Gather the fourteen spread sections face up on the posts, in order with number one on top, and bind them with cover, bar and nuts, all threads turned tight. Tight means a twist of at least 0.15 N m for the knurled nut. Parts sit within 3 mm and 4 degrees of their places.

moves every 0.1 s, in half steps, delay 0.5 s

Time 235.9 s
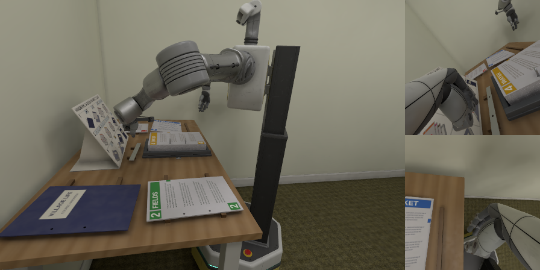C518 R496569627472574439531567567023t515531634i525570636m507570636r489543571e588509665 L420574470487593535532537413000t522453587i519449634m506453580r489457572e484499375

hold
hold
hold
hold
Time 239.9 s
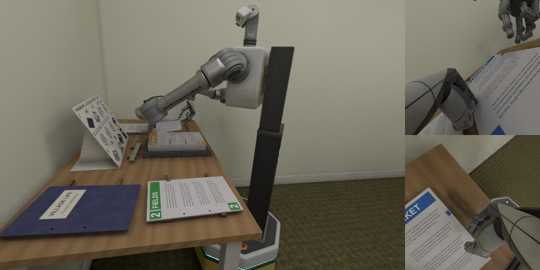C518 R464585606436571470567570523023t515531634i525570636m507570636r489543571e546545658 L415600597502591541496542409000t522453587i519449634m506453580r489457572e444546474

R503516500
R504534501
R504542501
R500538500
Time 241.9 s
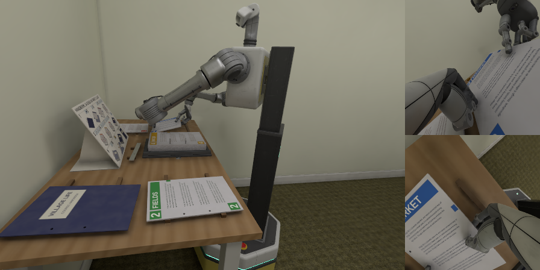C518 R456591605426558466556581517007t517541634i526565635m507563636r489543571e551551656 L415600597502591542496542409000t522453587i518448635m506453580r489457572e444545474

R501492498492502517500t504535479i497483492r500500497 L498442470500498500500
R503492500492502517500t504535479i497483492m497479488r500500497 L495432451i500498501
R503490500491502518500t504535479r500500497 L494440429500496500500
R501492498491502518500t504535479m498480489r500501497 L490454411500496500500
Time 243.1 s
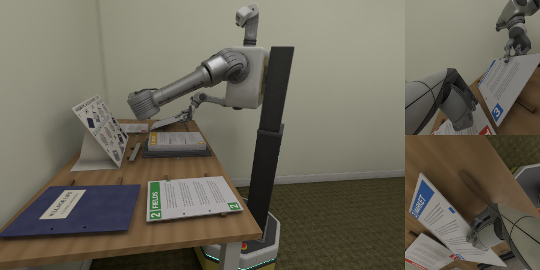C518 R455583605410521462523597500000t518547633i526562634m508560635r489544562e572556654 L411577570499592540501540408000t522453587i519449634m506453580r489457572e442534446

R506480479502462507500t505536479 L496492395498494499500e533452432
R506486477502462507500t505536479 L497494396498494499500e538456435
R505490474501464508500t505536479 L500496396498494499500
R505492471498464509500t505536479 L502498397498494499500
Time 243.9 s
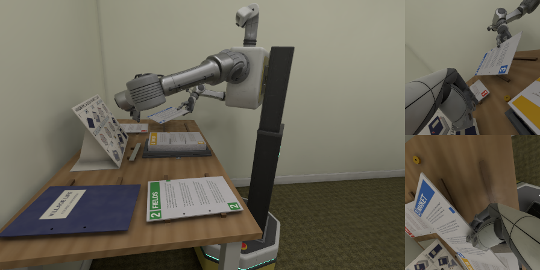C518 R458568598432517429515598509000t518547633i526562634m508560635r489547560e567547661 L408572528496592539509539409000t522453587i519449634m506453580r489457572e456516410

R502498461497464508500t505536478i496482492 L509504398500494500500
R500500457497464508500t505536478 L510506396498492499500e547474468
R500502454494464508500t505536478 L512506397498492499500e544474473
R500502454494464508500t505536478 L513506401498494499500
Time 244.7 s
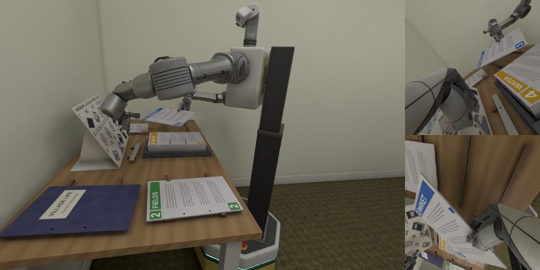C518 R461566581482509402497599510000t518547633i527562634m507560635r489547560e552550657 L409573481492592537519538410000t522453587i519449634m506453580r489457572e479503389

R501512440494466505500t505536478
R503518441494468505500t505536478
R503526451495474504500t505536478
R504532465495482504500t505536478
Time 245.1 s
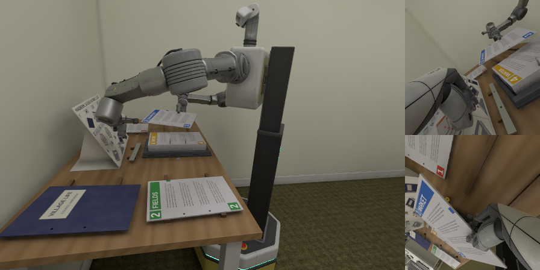C518 R462567571506505400491599504000t518547633i527562634m507560635r489547560e540553650 L411574464490593536523538410000t522453587i519449634m506453580r489457572e488500384

R504520482t505536478
R502506497499498502500t505536478i495482492
Rt506536478
Rt505536479
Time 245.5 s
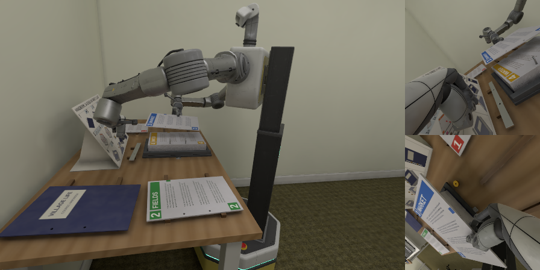C518 R462570558532501405488599496000t518547633i527562634m507560635r489547560e528555641 L411574462491593536523538410000t522453587i519449634m506453580r489457572e488500384

Rt505536479m498483491
Rt505536478
Rt505536479
Rt505536479
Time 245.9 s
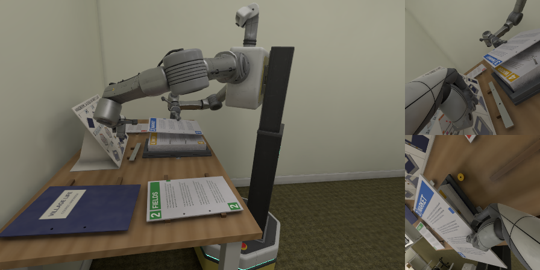C518 R463575552543499410487599492000t518547633i526562634m507560635r489547560e524556637 L411574462491593536523537410000t522453587i519449634m506453580r489457572e488500384

Rt505536478
Rt505536478
Rt505536478
Rt505536478
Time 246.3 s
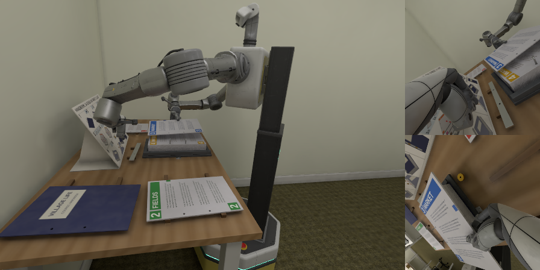C518 R463575552543499410486599493000t518547633i524562634m509560635r489547560e524556637 L411574462491593536523537410000t522453587i519449634m506453580r489457572e488500384

Rt505536478 L503496502
R503498502t505536478 L505496504
Rt505536478m496482490
Rt505536478
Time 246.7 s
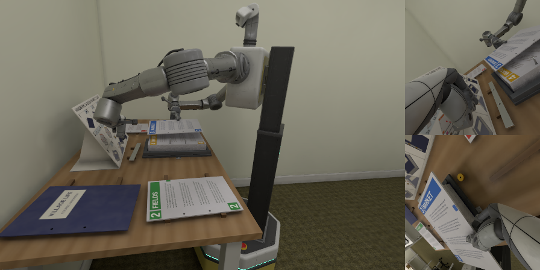C518 R463575552543499410486599493000t518547633i524562634m509560635r489547560e524556637 L411574462491593536523537410000t522453587i519449634m506453580r489457572e488500384

Rt505536478
Rt505536478m499484491
R506496495502500501500t505536478i499480491
R511496483504500505500t505536478e499504492
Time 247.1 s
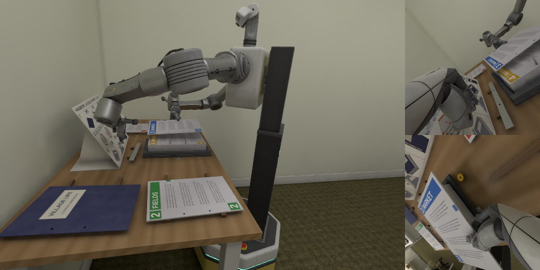C518 R463575552543499410486599493000t518547633i524562634m509560635r489547560e524556637 L412574462491593536523537410000t522453587i519449634m506453580r489457572e488500384

R514496475507498508500t505536479i497481492m495482490e499504492
R515496474508498509500t505537478i495484493
R513496480505500506500t505537478
Rt505537478
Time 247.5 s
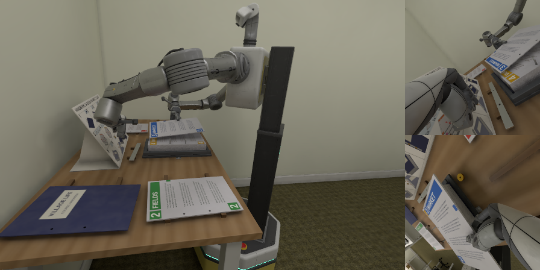C518 R463575552543499410486599493000t518547633i524563634m509559635r489547560e524556637 L412574462491593536523537410000t522453587i519449634m506453580r489457572e488500384

R503498500499500502500t505537478i496482492m499483491
Rt505537478
Rt505537478
Rt505537478
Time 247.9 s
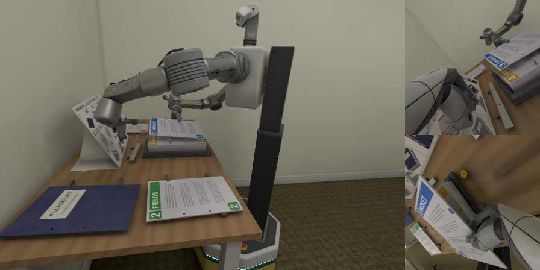C518 R465575547543506410482598498000t518546633i526561634m507560635r489547560e524556636 L412574462491593536523537410000t522453587i519449634m506453580r489457572e488500384

Rt505537478
Rt505537478
Rt505537478
Rt505537478
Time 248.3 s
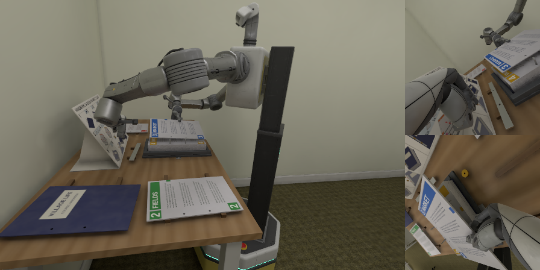C518 R466575546543508410481598499000t518546633i525562634m507559635r489547560e524556636 L412574462491593536523537410000t522453587i519449634m506453580r489457572e488500384

Rt505537478
R503498500498500499500t505537478
R503500500496502495500t505537478
R503500500495504494500t505537478
R503500502495504494500t505537478
R503500502495504494500t505537478m499484491
R503500500495506494500t505537478
R503500500496504495500t505537478
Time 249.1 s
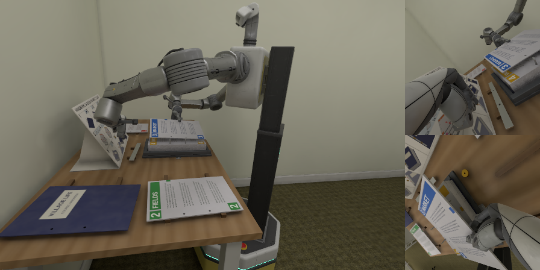C518 R466575546543508410481598499000t518546633i525562634m507559635r489547560e524557636 L412574462491593536523537410000t522453587i519449634m506453580r489457572e488500384

Rt505537478
Rt505537478
Rt504537478
Rt504537478
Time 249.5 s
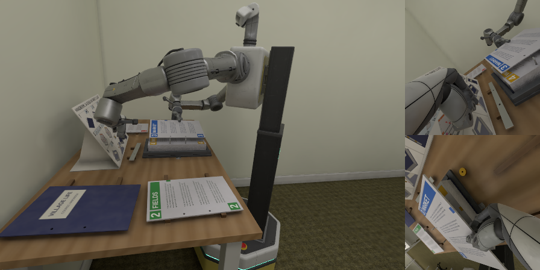C518 R466575546541503409486599497000t518546633i525562634m506559635r489547560e525558635 L412574462491593536523537410000t522453587i519449634m506453580r489457572e488500384

Rt504537478
Rt504537478
Rt504537478
Rt504537478
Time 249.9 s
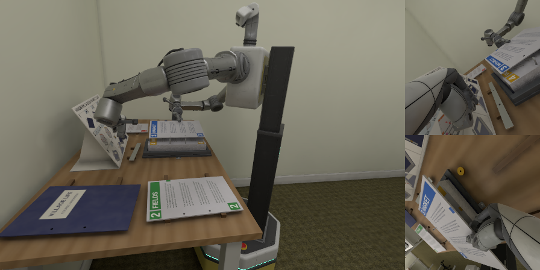C518 R466576546539501408489599496000t518546633i525562634m506559635r489547560e526558635 L412574462491593536523537410000t522453587i519449634m506453580r489457572e488500384

Rt504537478
Rt504537478
R505492491497500500500t504537478
R508484473t504537478
R510484465497502500500t504537478m499484492
R510490465t504537478 L503498500
R508498471t504537478
R506504477t504537478i497481491
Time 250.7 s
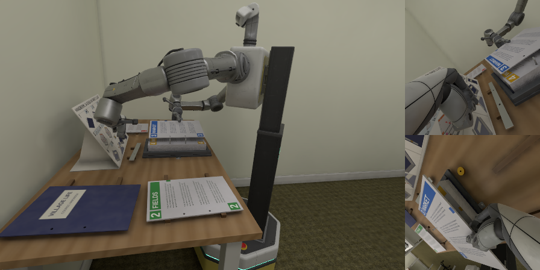C518 R466575546539501408488599496000t518546633i525562634m506559635r489547560e526558635 L412574462491593536523537410000t522453587i519449634m506453580r489457572e488500384

R506512479t504537478
R505518484t503537478
R504516485t505538478i496484493m501484490
Rt505538478
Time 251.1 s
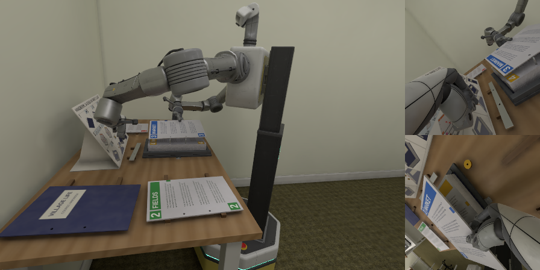C518 R467573539539500408488599495000t518546633i525562634m504558634r489547560e525560633 L412574462491593536523537410000t522453587i519449634m506453580r489457572e488500384

Rt505538478
Rt505538478
Rt505538478i498483493
Rt505538478
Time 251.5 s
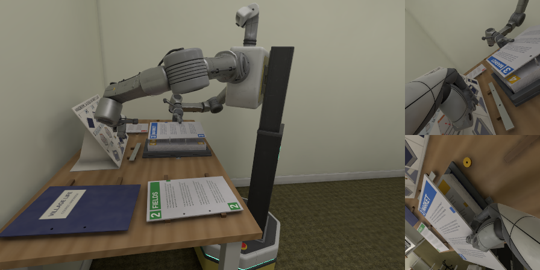C518 R467576538538499408489599495000t518545633i526560634m504557634r489547560e525561631 L412574463491593536523537410000t522453587i519449634m506453580r489457572e488500384

Rt505538478
Rt505538478
Rt505538478
Rt505538478
Rt505538478
R504492482t505538478
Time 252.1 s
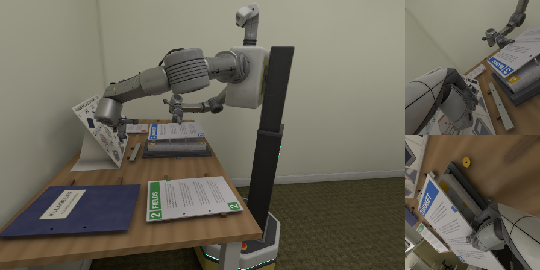C518 R467577538538500408488599495000t518546633i524561634m506558634r489547560e525561631 L412574462491593536523537410000t522453587i519449634m506453580r489457572e488500384

R504480482t505538478
R503474487t505538478
R501478496t505538478
R498486509t505538478m499483490
R497496523t505537478
R496504535t505537478i498482492
R495506539t505537478
R495506539t505537478 L503496502500498500500
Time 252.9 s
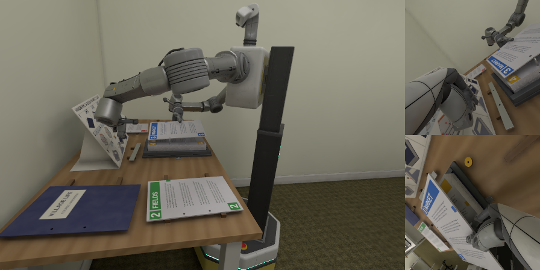C518 R468574537538500408488599495000t518545633i524561634m506558634r489547560e524560631 L412574462491593536523537410000t522453587i519449634m506453580r489457572e489500384

R496506535t505537478
R499504524t505537478 L503498500500500500500
R501500511t505537478
Rt505537478
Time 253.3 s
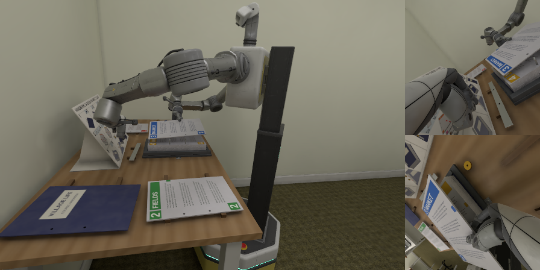C518 R466573541539500408488599495000t518546633i524561634m507558634r489547560e525559634 L412574461491593536523538410000t522453587i519449634m506453580r489457572e489500384

Rt505537478
Rt505537478
Rt506537478
R502498501t506537478
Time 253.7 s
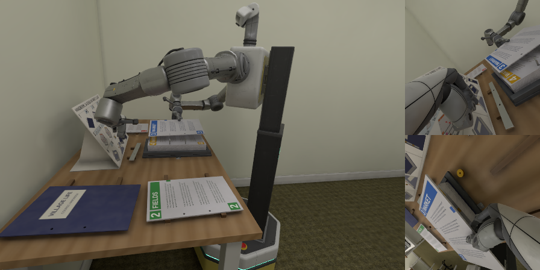C518 R465575548539500408488599495000t518546633i525561634m507558634r489547560e526558636 L412574462491593536523538410000t522453587i519449634m506453580r489457572e489499384

Rt506537478
Rt506537478
Rt506537478
Rt506537478
R504494488499500502500t506537478m498482489
R509490466499500504500t506537478
R513490451501500506500t506537478
R511492450501500506500t506537478
R510496457t506537478
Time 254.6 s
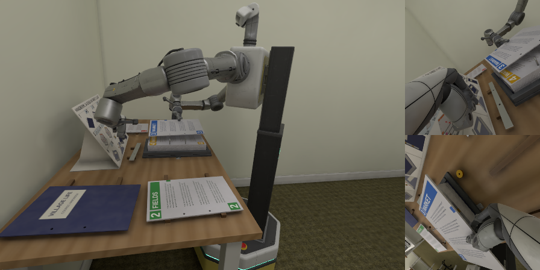C518 R465575549539500408488599495000t518546633i525561634m507558634r489547560e526558636 L412574462491593536523538410000t522453587i519449634m506453580r489457572e488500384

R509502466t507537478e493512477
R507510478t507537478e498512480
R505518491t507537478e501510488
R504518498e503508492
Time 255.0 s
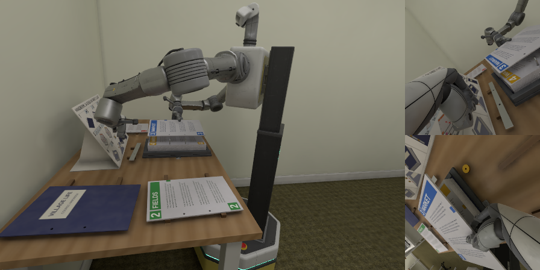C518 R466573541539501408486599495000t518546633i526561634m507558634r489547560e525558634 L412574462491593536523537410000t522453587i519449634m506453580r489457572e488500384

Re501504496
hold
hold
hold
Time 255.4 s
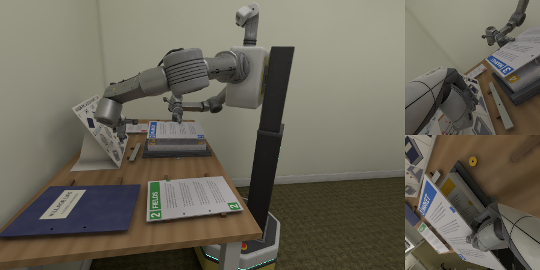C518 R467575534539502408485599496000t518546633i526561634m507558634r489547560e524560630 L412574462491593536523537410000t522453587i519449634m506453580r489457572e488500384

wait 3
R505494504502498501500
R505490506
R504496505
R503504502
R503504502
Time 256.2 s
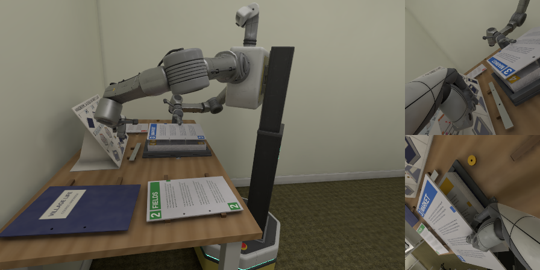C518 R467577534539502408485599495000t518546633i526561634m507558634r489547560e525561630 L412574462491593536523537410000t522453587i519449634m506453580r489457572e488500384

hold
hold
hold
hold
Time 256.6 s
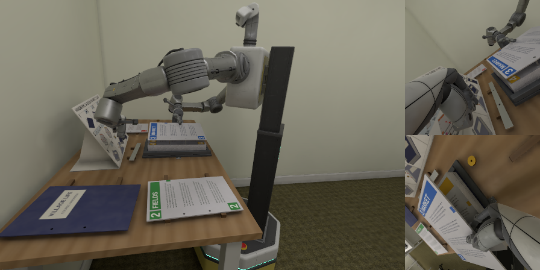C518 R468576535539503408485599497000t518546633i526561634m507558634r489547560e524561631 L412574462491593536523538410000t522453587i519449634m506453580r489457572e488500384

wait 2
R502504501505500496500
R500510500513500490500
R498512499517500488500
R498512499521502489500t507529485i497486494m498485491
R500508500523502493500t502510496i499495498m499495497
R503506500524500496500t500499500i500501500m501500500
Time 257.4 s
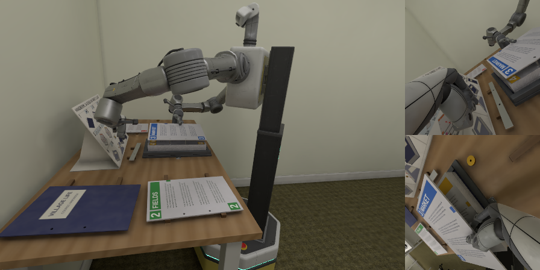C518 R468577535539503408485599496000t518546633i526561634m507558634r489547560e525561631 L412574462491593536523538410000t522453587i519449634m506453580r489457572e488500384

R503502500522500502500m500501500
R503496500522500507500i500502501
R502492501523500510500t500501499i500502500m500501499
R503490500524498511500t500498499i500504500m500502499
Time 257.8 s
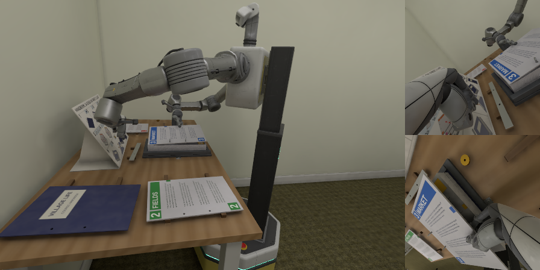C518 R467580534539511409493599509000t518546633i526561634m507559634r489547560e519557630 L412574462491593536523537410000t522453587i519449634m506453580r489457572e488500384

R504492501524498511500t499491500i500507500m500506499r500499503e472474496
R505494504524498511500t498489501i500510501m499509500r500499505
R504496505523500510500m499508500r500499506
R502498507523500510500t499495501m499505500r500499506
